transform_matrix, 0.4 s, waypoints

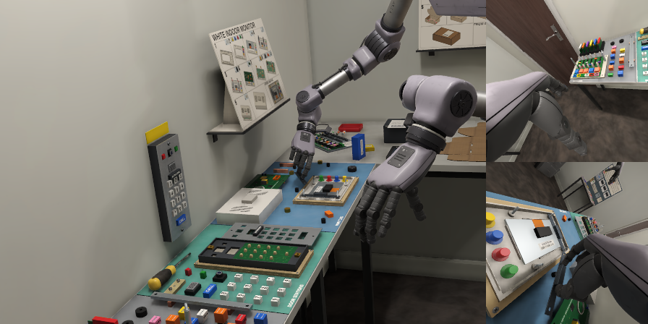R 328 -484 59, 37 -9 -93, 35 94 5, 25, tips 14 18 124, 23 70 126, 5 45 64, -12 43 57, -28 40 52. L 592 425 283, 0 0 -100, -100 0 0, 96, tips 15 12 123, 26 -105 124, 5 -106 125, -16 -106 122, -40 -102 103. Base. Camera 1113 1197 706, -31 -90 -30, -93 36 -11
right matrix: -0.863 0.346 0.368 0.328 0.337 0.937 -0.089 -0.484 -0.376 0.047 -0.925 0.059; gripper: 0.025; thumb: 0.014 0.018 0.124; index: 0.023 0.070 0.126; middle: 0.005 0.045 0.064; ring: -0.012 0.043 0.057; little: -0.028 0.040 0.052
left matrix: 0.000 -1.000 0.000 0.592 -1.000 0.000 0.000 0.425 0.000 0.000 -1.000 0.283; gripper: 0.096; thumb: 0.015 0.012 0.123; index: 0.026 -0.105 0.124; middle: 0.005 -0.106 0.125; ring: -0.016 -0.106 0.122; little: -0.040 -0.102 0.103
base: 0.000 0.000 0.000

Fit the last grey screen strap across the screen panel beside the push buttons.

right matrix: -0.925 0.060 0.375 0.305 0.073 0.997 0.020 -0.471 -0.373 0.046 -0.927 0.067; gripper: 0.010; thumb: 0.016 0.024 0.123; index: 0.023 0.065 0.124; middle: 0.005 0.044 0.065; little: -0.027 0.040 0.052
left matrix: 0.000 -1.000 0.000 0.593 -1.000 0.000 0.000 0.425 0.000 0.000 -1.000 0.283
